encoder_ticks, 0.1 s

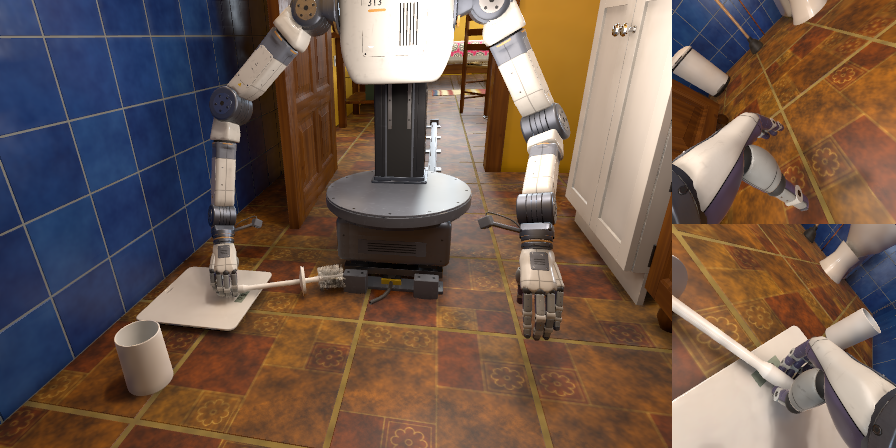R joints 12 49 -79 49 39 20 23, 322 -446 44, 1 -1 -100, 92 38 0, 17, tips 15 31 124, 21 63 125, 4 64 125, -12 63 122, -28 60 109. L joints 1 29 -21 80 16 -37 22, 492 311 162, 0 0 -100, -100 0 0, 96, tips 15 12 123, 21 -106 124, 4 -106 125, -13 -107 122, -28 -104 102. Torso joints 270. Base. Camera 1279 113 702, -89 -22 -40, -22 97 -5
2183,2609,1149,2600,2495,2280,2313,17,15,31,124,21,63,125,4,64,125,-12,63,122,-28,60,109,2060,2383,1810,2958,2228,1631,2295,96,15,12,123,21,-106,124,4,-106,125,-13,-107,122,-28,-104,102,270,0,0,2048

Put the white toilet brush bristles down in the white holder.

2101,2642,1294,2703,2543,2202,2163,2,17,55,116,21,50,121,4,58,122,-12,60,121,-28,60,109,2060,2383,1810,2959,2227,1631,2295,96,15,12,123,21,-106,124,4,-106,125,-13,-107,122,-28,-104,102,270,0,0,2048
